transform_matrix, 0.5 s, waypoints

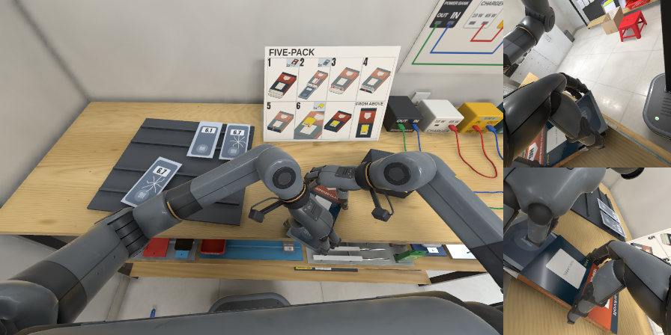R 393 -232 26, 6 -4 -100, 60 80 0, 96, tips 17 -14 122, 29 102 125, 6 100 125, -17 99 121. L 284 -154 27, 5 -4 -100, 60 80 0, 88, tips 16 5 123, 28 -99 125, 6 -100 125, -13 -42 57. Base. Head -4 53. Camera 124 -5 534, 60 -4 -80, -7 -100 0
right matrix: -0.798 0.599 0.060 0.393 0.598 0.800 -0.043 -0.232 -0.074 0.001 -0.997 0.026; gripper: 0.096; thumb: 0.017 -0.014 0.122; index: 0.029 0.102 0.125; middle: 0.006 0.100 0.125; ring: -0.017 0.099 0.121
left matrix: -0.798 0.600 0.046 0.284 0.599 0.800 -0.039 -0.154 -0.060 -0.004 -0.998 0.027; gripper: 0.088; thumb: 0.016 0.005 0.123; index: 0.028 -0.099 0.125; middle: 0.006 -0.100 0.125; ring: -0.013 -0.042 0.057
base: 0.000 0.000 0.000
head: -0.073 0.921

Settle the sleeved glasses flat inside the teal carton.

right matrix: -0.799 0.599 0.058 0.393 0.597 0.801 -0.046 -0.233 -0.074 -0.002 -0.997 0.023; gripper: 0.083; thumb: 0.018 0.000 0.125; index: 0.030 0.097 0.125; middle: 0.005 0.099 0.125; ring: -0.019 0.097 0.121
left matrix: -0.745 0.606 0.279 0.302 0.567 0.796 -0.212 -0.159 -0.350 0.000 -0.937 0.047; gripper: 0.089; thumb: 0.016 0.006 0.123; index: 0.028 -0.100 0.125; ring: -0.013 -0.040 0.063
